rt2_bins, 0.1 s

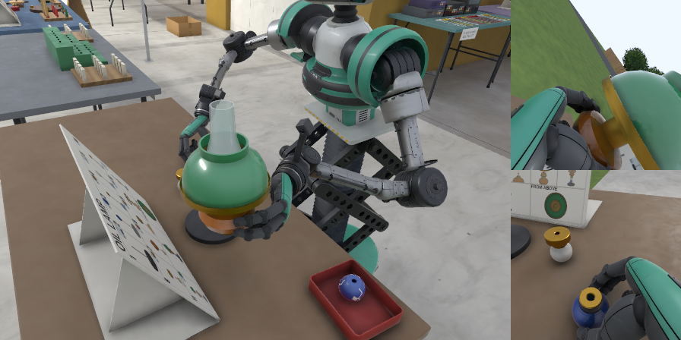R 479 -51 24, -10 58 -81, 99 17 -1, 43, tips 15 15 124, 24 72 125, 6 74 125, -10 40 63, -21 39 56. L 564 456 243, 100 0 5, 0 -100 4, 80, tips 13 3 125, 23 -91 126, 5 -93 125, -8 -30 78, -22 -42 51. Base. Camera 726 886 618, -35 -76 -55, -92 39 5

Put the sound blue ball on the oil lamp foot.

0 128 128 129 128 128 128 181 128 128 128 128 128 128 128 128 128 128 128 128 128 128 128 128 128 128 128 128 128 82 128 128 128 128 128 128 128 128 128 128 128 128 128 128 128 128 128 128
